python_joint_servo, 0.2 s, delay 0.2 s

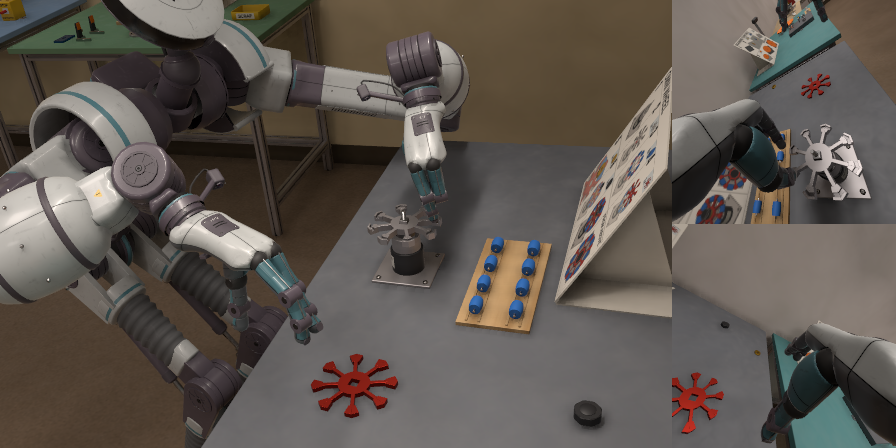R joints 65 85 -11 135 52 -77 55, 641 -417 201, 31 -12 -94, 94 -14 32, 119, tips 21 -14 152, 30 130 154, 6 130 155. L joints 100 37 -46 121 71 -88 11, 661 26 141, 9 3 -100, -52 85 -2, 23, tips 21 -28 153, 22 -87 155, 9 -55 92. Torso joints 286. Camera 1196 -1034 815, -49 71 -50, 85 50 -13
right.servo_j([1.137, 1.480, -0.192, 2.358, 0.904, -1.336, 0.958])
right.gripper.move(0.119)
right.move_thumb(0.021, -0.014, 0.152)
right.move_index(0.030, 0.130, 0.154)
right.move_middle(0.006, 0.130, 0.155)
left.servo_j([1.748, 0.640, -0.811, 2.113, 1.232, -1.528, 0.186])
left.gripper.move(0.023)
left.move_thumb(0.021, -0.028, 0.153)
left.move_index(0.022, -0.087, 0.155)
left.move_middle(0.009, -0.055, 0.092)
torso.move(0.286)

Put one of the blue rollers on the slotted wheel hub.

left.servo_j([1.750, 0.636, -0.798, 2.015, 1.378, -1.486, -0.189])
left.gripper.move(0.017)
left.move_thumb(0.021, -0.030, 0.153)
left.move_index(0.022, -0.085, 0.155)
left.move_middle(0.008, -0.055, 0.093)
